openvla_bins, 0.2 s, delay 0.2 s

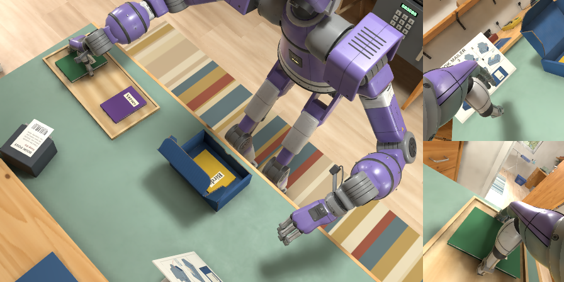R -463 -281 1753, -16 50 85, -65 -70 29, 96, tips 15 -18 120, 21 108 123, 4 112 123, -12 113 118. L 219 238 1336, -26 56 79, 87 -23 45, 52, tips 15 -13 124, 21 -80 125, 4 -80 125, -13 -81 121. Base. Camera 2167, 7 -49 -87

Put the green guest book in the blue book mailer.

128 128 128 128 128 128 255 128 128 128 128 128 128 128 128 128 128 128 128 128 128 128 128 128 128 139 128 128 128 128 128 128 128 128 128 128 128 128 128 128 128
